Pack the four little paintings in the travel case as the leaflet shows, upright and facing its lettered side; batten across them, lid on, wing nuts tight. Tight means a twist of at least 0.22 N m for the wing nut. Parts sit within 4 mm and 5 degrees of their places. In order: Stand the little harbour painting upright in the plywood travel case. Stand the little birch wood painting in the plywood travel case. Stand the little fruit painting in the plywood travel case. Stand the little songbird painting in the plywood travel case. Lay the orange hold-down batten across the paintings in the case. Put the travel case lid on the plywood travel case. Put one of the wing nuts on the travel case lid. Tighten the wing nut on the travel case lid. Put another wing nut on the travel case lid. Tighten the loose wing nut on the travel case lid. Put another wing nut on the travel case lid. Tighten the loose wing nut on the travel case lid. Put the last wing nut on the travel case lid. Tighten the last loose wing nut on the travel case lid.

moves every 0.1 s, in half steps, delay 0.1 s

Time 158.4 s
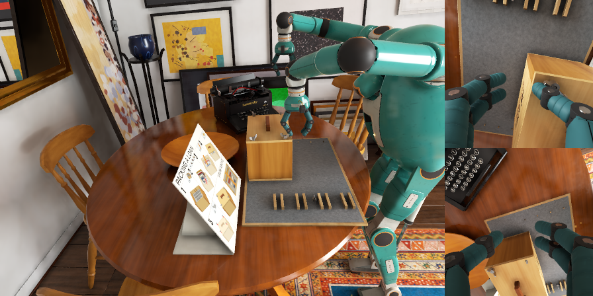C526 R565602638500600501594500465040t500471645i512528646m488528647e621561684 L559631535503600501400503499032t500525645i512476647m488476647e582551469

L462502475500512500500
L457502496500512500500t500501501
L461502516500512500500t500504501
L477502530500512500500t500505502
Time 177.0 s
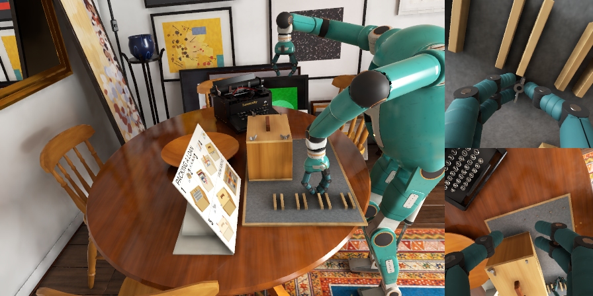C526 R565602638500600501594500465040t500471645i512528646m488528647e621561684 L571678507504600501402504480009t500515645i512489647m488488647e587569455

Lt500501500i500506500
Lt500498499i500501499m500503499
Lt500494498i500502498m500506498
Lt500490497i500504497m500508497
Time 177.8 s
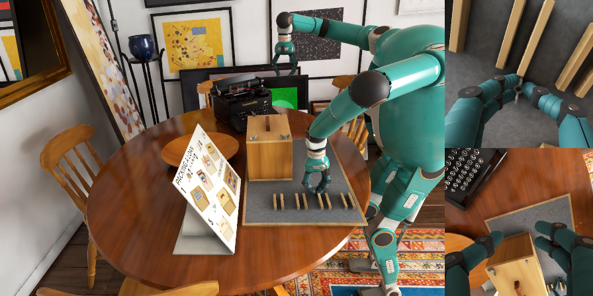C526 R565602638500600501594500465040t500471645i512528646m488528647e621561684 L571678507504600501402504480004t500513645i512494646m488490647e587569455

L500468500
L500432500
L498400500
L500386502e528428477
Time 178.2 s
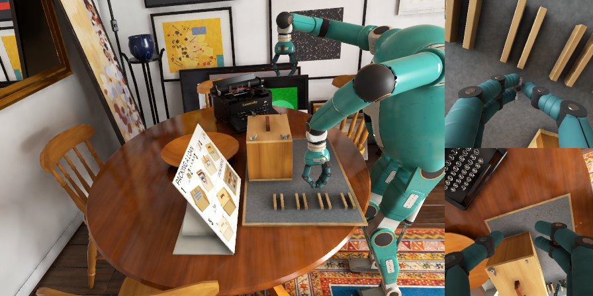C526 R565602638500600501594500465040t500471645i512528646m488528647e621561684 L571669507504600501402504480004t500513645i512494646m488490647e589565452

L497378510e527426483
L494380521e522436494
L490398547500500498500e501452516
L483412576e480460544
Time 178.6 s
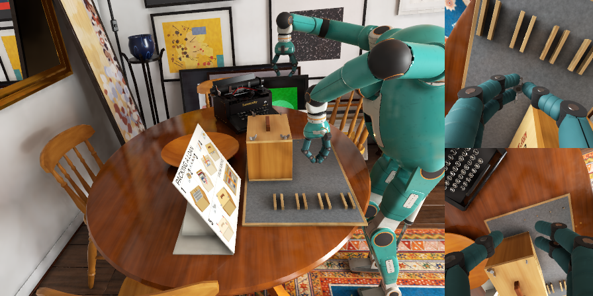C526 R565602638500600501594500465040t500471645i512528646m488528647e621561684 L570643510503600501402504480004t500513645i512494646m488490647e594550449

L481440598502500498500e460474570
L476458613
L475472619
L475478619
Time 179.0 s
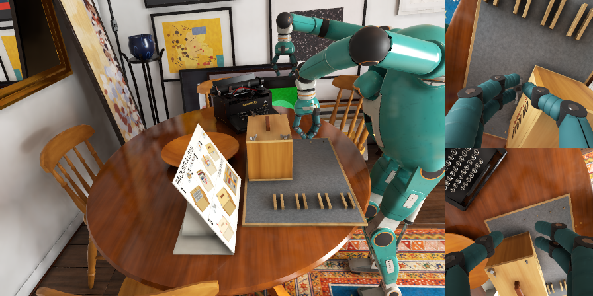C526 R565602638500600501594500465040t500471645i512528646m488528647e621561684 L566631532504600502402505480004t500513645i512494646m488490647e587544462

L475482619
L475482619
L475482621e480504610
L475482621e488506614
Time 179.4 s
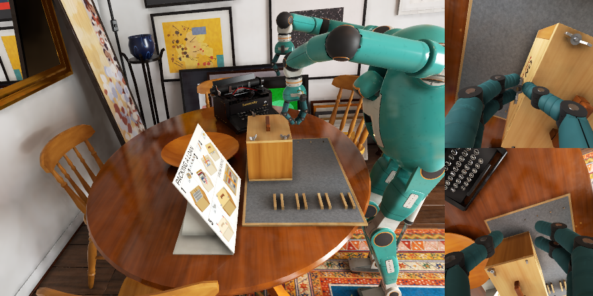C526 R565602638500600501594500465040t500471645i512528646m488528647e621561684 L560627557505600502402505480004t500513645i512494646m488490647e579545485

L475482621e496512613
L475482619502500502500e505518614
L477486615
L478490607
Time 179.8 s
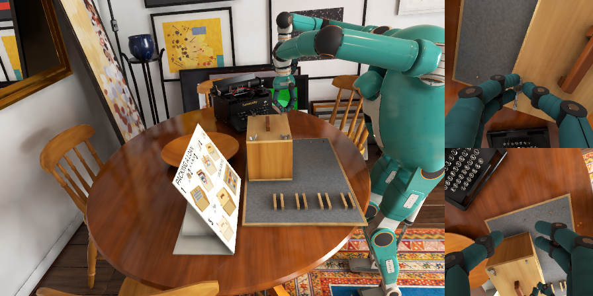C526 R565602638500600501594500465040t500471645i512528646m488528647e621561684 L555623583505600503402505480004t500513645i512494646m488490647e578548510

L484502582
L489508553
L492508525
hold
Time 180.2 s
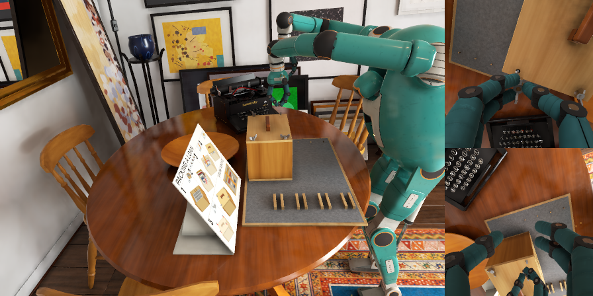C526 R565602638500600501594500465040t500471645i512528646m488528647e621561684 L552623599505600503402505480004t500513645i512494646m488490647e582554530

hold
L498500498502500500500
L500500500
hold
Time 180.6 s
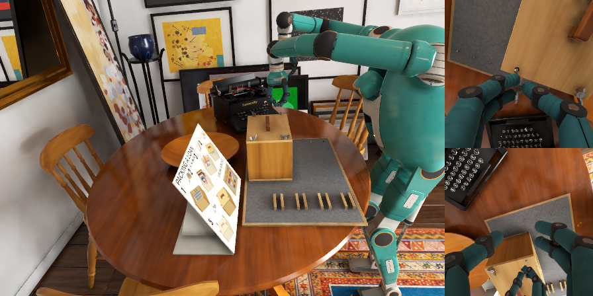C526 R565602638500600501594500465040t500471645i512528646m488528647e621561684 L551623599505600504402505480004t500513645i512494646m488490647e582554531

hold
hold
L506514495500500502500
L511526491498500504500
L511528489
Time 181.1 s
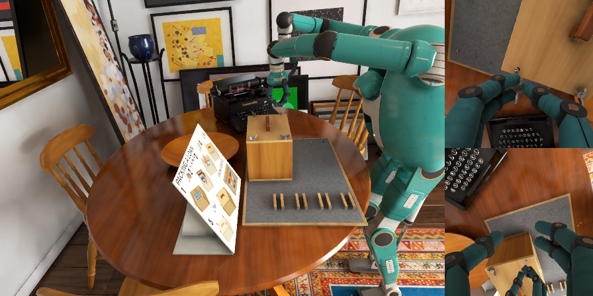C526 R565602638500600501594500465040t500471645i512528646m488528647e621561684 L552624599504600504402505480004t500513645i512494646m488490647e582554530

L508520495
L502516498
L500514500
L500514500
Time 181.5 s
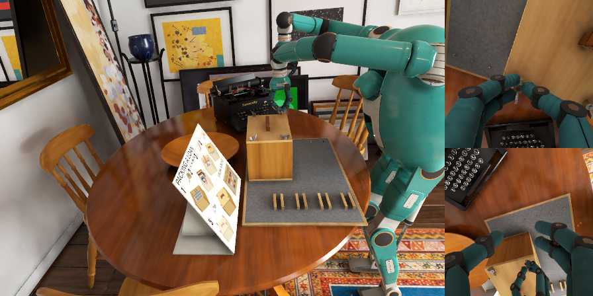C526 R565602638500600501594500465040t500471645i512528646m488528647e621561684 L554629597503600503402503480004t500513645i512494646m488490647e581556528

L500514500
hold
hold
hold
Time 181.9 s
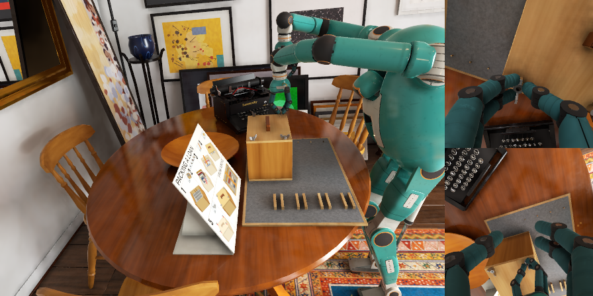C526 R565602638500600501594500465040t500471645i512528646m488528647e621561684 L554632597503600503402503480004t500513645i512494646m488490647e581557528

Lt500496498i500502499m500504498
Lt500499500i500501500m500501500
Lt500502500i500498500m500498500
Lt500503500i500497500m500497500
Lt500504500i500496500m500496500
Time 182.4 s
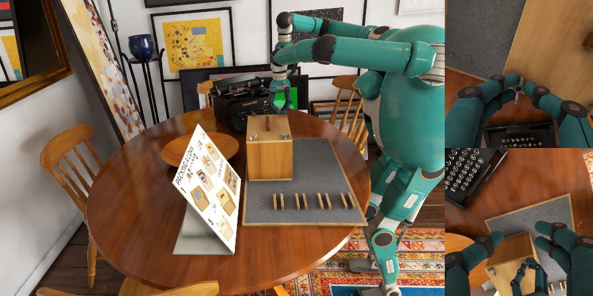C526 R565602638500600501594500465040t500471645i512528646m488528647e621561684 L554632597503600503402503480007t500514645i512493646m488489647e581557528

Lt500508500i500489500m500491500
Lt500509500i500486501m500488500
Li500488501m500491500
hold
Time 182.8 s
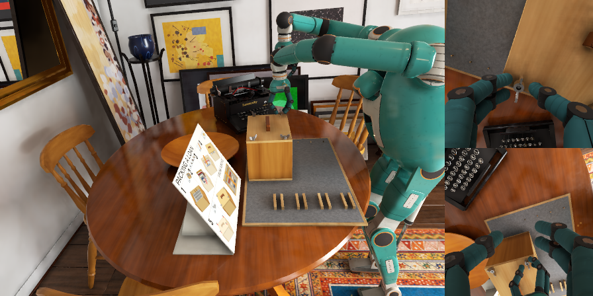C526 R565602638500600501594500465040t500471645i512528646m488528647e621561684 L554632597503600503402503480025t500523645i512482646m488479647e581557528

Li500496500
hold
hold
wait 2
L505500512498500500500
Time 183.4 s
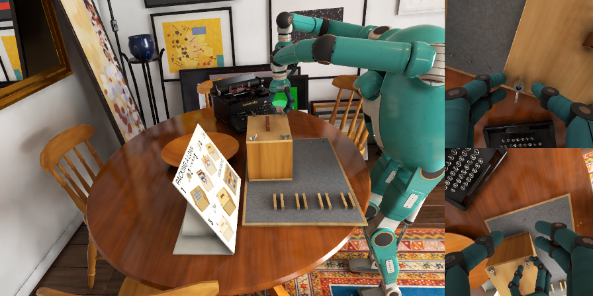C526 R565602638500600501594500465040t500471645i512528646m488528647e621561684 L554632597503600503402503480032t500525645i512476647m488476647e581557528

L510500521496500498500
L515498527
L518496524
L532496515500506500500
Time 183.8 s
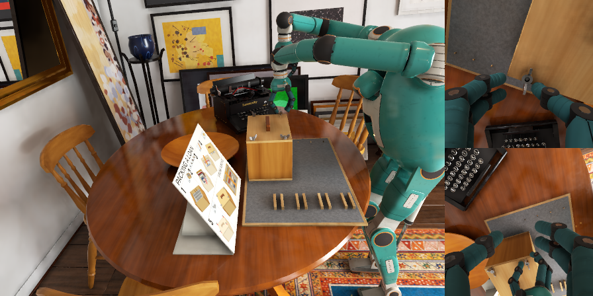C526 R565602638500600501594500465040t500471645i512528646m488528647e621561684 L556631602504600501402504480032t500525645i512476647m488476647e582558533

L545498506500512500500
L545500490500514500500
L536502473500514500500
L516502458500512498500t500496499
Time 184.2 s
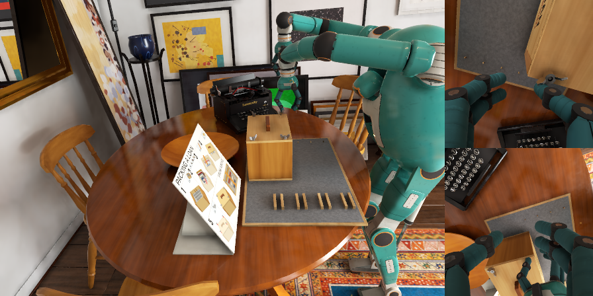C526 R565602638500600501594500465040t500471645i512528646m488528647e621561684 L564631602503600501401503488035t500528646i512476647m488476647e582555532

L496500454500512498500t500496499
L474502460500512500500t500497500
L461502473500512500500
L457502496500512500500t500501501
